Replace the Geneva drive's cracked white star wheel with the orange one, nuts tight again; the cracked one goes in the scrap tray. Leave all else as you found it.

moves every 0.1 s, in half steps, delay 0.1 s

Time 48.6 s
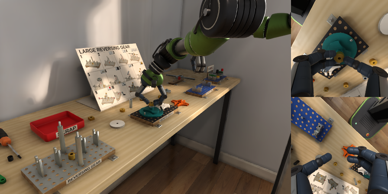C520 R564554495500600500510500401033t500474629i512524630m488524630e633489423 L507578442501600501402501481015t500517627i512484630m488485630e542490368

L502500496498342501500
L502500496497342499500
L503502498497342499500
L503502498499342498500
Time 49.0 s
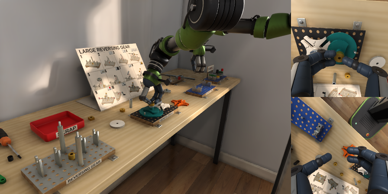C520 R565554495500600500510500401033t500474629i512524630m488524630e633489423 L507577441499600501453501412013t500514626i512484630m488485630e537486382

L505502497499342498500
L505502497499342498500
L504502500499342498500
L504502500501342497500
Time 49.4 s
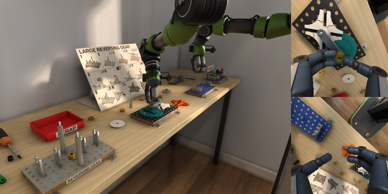C520 R564554494500600500510500401033t500474629i512524630m488524630e633489423 L507577441499600501529501404013t500514626i512484630m488485630e532484386

L504502500502340499500
L504502500502340499500
L505502501502340499500
L504502502502342499500
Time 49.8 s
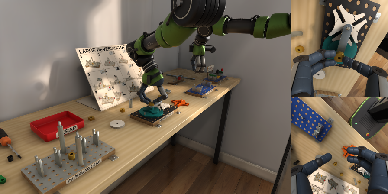C520 R565554494500600500510500401033t500474629i512524630m488524630e633489423 L507577441499600499597501474013t500514626i512484630m488485630e531487376

L504502502502342499500
L504502502503340501500
L501502502503340501500
L501502502503340501500
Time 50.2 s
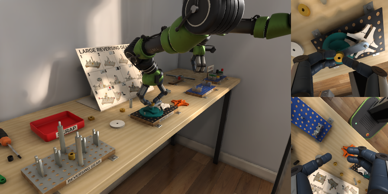C520 R565554494500600500510500401033t500474629i512524630m488524630e633489423 L507577441499600498581502559013t500514626i512484631m488484630e539491363

L501502502503350501500
L500502500503366501500
L500502500504386502500t500495498i500507497m500507497
L502502499504444502500t500498499i500503499m500503499
